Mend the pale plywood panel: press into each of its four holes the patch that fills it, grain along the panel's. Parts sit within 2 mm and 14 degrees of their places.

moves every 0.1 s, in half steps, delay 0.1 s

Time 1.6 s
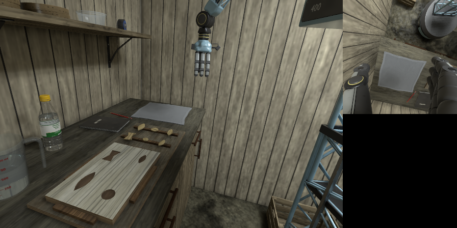C521 R544531530500600500496500400152t500408676i530590678m500590678r470590678e602375478

hold
Ri500503499r500503499
Ri500513494r500513494
Ri500520490r500520490
Ri500527483r500527483
Ri500521485r500521485
Ri500513490r500513490
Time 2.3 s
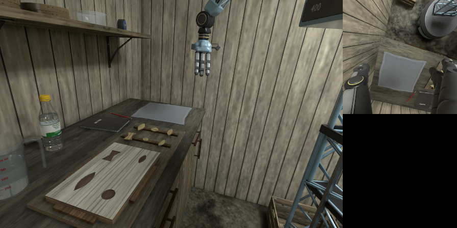C521 R544531530500600500496500400152t500407676i530615665m500590678r470615665e602375478

Ri500507494r500507494
hold
hold
R497502495t500504500m500497500
R492504488t500507500m500493500
R483508476500504500500t500510500m500490500
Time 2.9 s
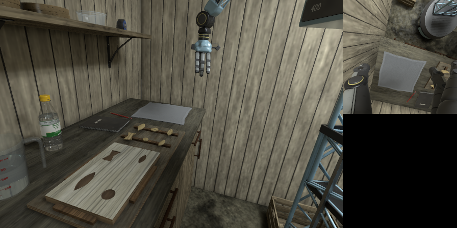C521 R544531529500600500496500400152t500408676i530625657m500589678r470625657e601375478

R475510466500512500500t500510499m500490499
R465516454500522500500t500509499m500490499
R457520444500528500500t500508500m500490500
R453524435498532500500t500507500m500490500
R449524432498534500500t500506500m500490500
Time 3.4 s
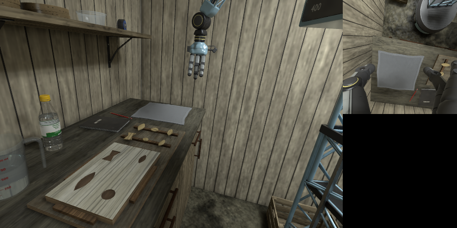C521 R537535519499600500481500402126t500423676i530625657m500573678r470625657e592374475

R449524432500534500500t500507500m500489500
R449522432500534500500t500507500m500489500
R449524430498534500500t500508499m500489500
R449524432498534502500t500509500m500489500
R451524432500534502500t500509500m500489497
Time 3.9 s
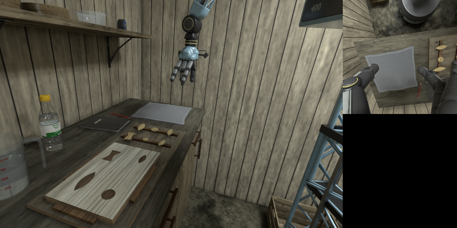C521 R523541500499600499450499414100t500433676i530625657m500556678r470625657e573373467

R451524432500534500500t500509500m500488492
R449524430498534500500t500509500m500489488
R449524432498534502500t500509500m500490486
R449524434500534502500t500509499m500491490
R451526432500534500500t500510495m500496495
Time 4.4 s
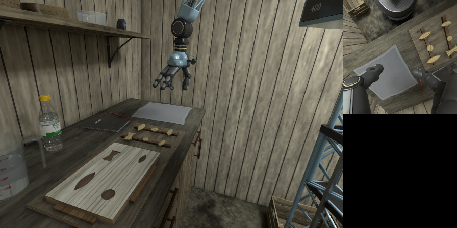C521 R509548482498600498424497435068t500445676i530625657m500537665r470625657e555375457

R449528432500534500500t500511489m500497498
R451530432500534502500t500511485m500496499
R454536437500534502500t500510487m500497500
R456542439500532502500t500509492
R457550442500532502500t500502502i500499501m500496499r500499501
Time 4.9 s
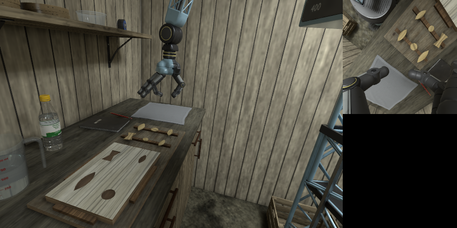C521 R496557464497600498407496464043t500463661i530625657m500530660r470625657e537380444

R462558447500534502500t500503503i500494505m500487495r500494505
R470562457500534500500t500496499i500500501m500501500r500500501
R478562469500534502500t500501497m500504502
R484556478502534502500t500502498i500503497r500503497
R492548490502534502500
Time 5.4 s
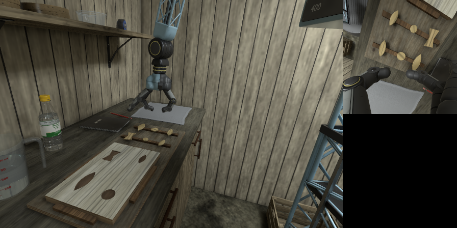C521 R486572451496600499400496496037t500465659i530623658m500526659r470623658e523394434

R497536495500530502500m500501500
R501526496500526502500
R500516500502520502500
R500510500502512500500
R500504500500506500500
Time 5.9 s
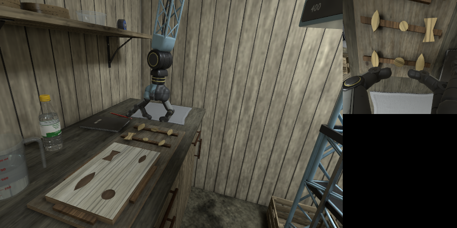C521 R485582449494600501403494523037t500468658i530624657m500529660r470624657e518402431

hold
hold
hold
R500502498
R500516500
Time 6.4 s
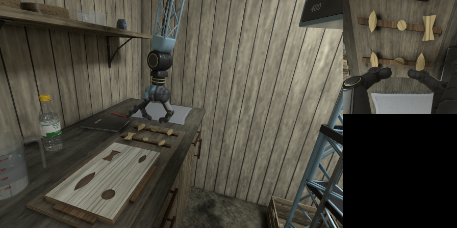C521 R485582449494600501403494525037t500468658i530624657m500529660r470624657e518402431

R498532500
R498538500
R498536500
R498528498
R500520498
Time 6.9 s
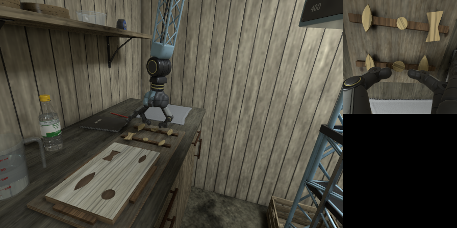C521 R485590449495600501403495525037t500468658i530625657m500529660r470625657e516410432

R500514500
R500512500
R500508500
hold
R500506500
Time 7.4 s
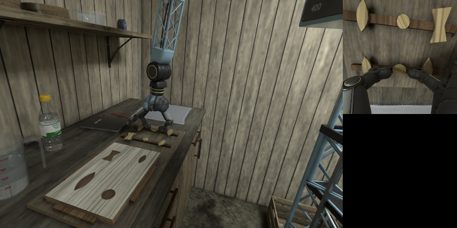C521 R485594449495600501403495525037t500468658i530625657m500529660r470625657e516413432

hold
Rt500500501
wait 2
Rt500503501m500496500
Rt500504501m500495500
R498502502m500495500
Rt500503501m500495500
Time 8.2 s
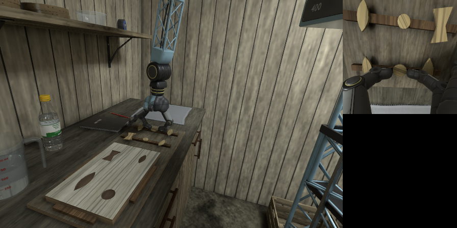C521 R485594449495600501403495525031t500471657i530625657m500525660r470625657e515413432

Rt500503501m500495500
Rt500498501m500499500
R500504500t500500499i500498502m500497498r500498502
Ri500496504r500496504
Rt500502500i500495505m500496499r500495505
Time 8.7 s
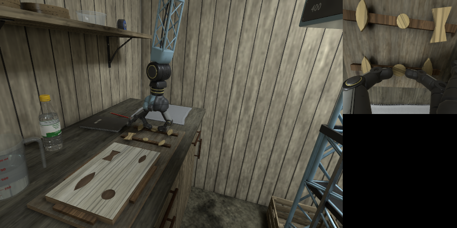C521 R485594449495600501403495525027t500472657i530624657m500522660r470624657e515413432

Ri500493506m500497499r500493506
R500498500i500492506r500492506
R500492500i500495504r500495504
R500482498500496500500i500495503r500495503
R500468498500490500500
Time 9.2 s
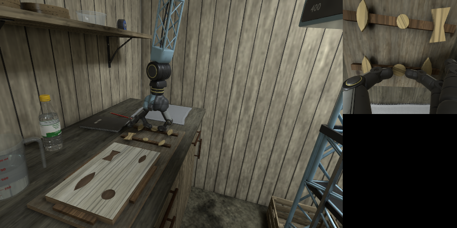C521 R485593449495600501403495525027t500472658i530615665m500522660r470615665e516413432

R500456492500480500500t500502499i500497502m500496499r500497502
R496446481500470500500
R492450460500464500500
R487464436500462498500
R484482421500462498500
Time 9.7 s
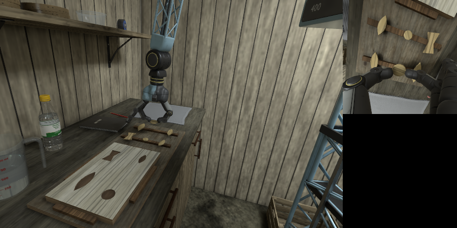C521 R484581443494600500400494500027t500472658i530611667m500522660r470611667e517401430

R483494415500462500500
R483500415500462500500
R483500415500464500500
R482500412500464500500
R484500413498462500500
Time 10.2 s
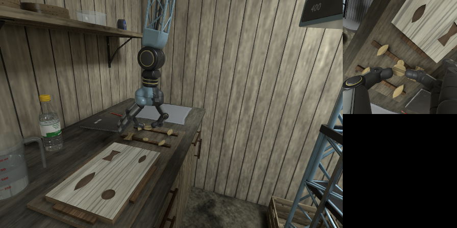C521 R479579419495600498407494465027t500472658i530611667m500522660r470611667e511398416

R483500415498462498500
R483500417500464500500
R484500413500464500500
R484500413500462500500
R483498415500462500500
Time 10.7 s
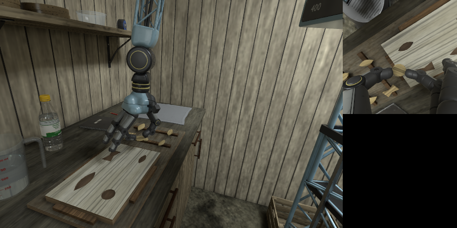C521 R475579396496600496425495434027t500472658i530611668m500522660r470611668e506398401

R483500415500464500500
R483500415500464500500
R483500415500462500500
R483498415500462500500
R483500415500464500500
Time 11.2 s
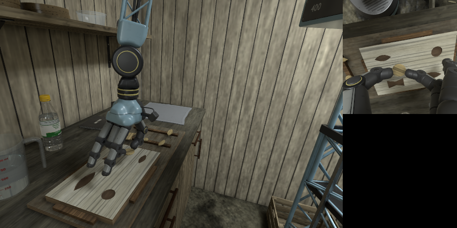C521 R470579372498600496453495412027t500472658i530611668m500522660r470611668e503399385

R483502415498464500500
R483502415498462500500e495510448
R484506423500462502500e495512448
R489510434500464502500e495516466
R492514451500466500500e494522478
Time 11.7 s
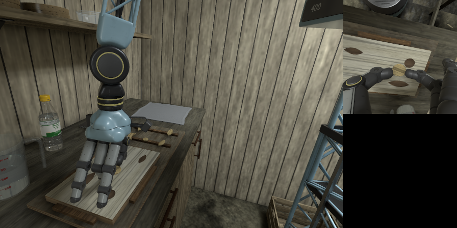C521 R466580350499600495487495401027t500472658i530611668m500522660r470611668e501401370

R495518468500470500500
R496520481500478500500
R501518488500486500500
R499514494500492500500
R500512498
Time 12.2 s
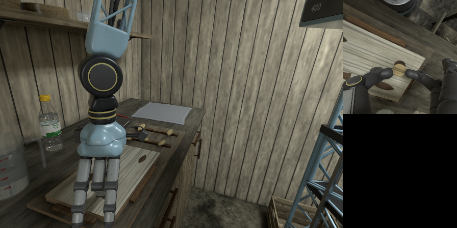C521 R465585343501600495509495401027t500472658i530611668m500522660r470611668e500407366

R500512500
R500510500
R500506500
hold
hold
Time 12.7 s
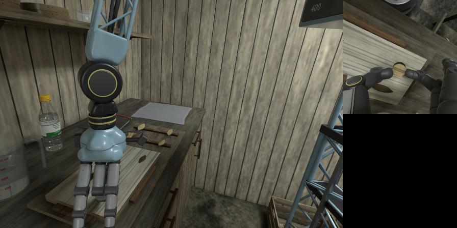C521 R465588342501600495509495401027t500472658i530611668m500522660r470611668e499410366

R500500500
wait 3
R498510500498500502500
R497518497498498502500
R496518499
R496514499
R500510500
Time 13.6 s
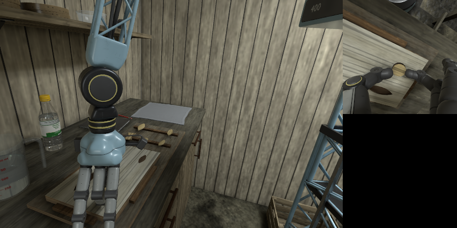C521 R464591342500600494510494401027t500472658i530611668m500522660r470611668e498413367

R502506500
hold
R500504500
hold
hold
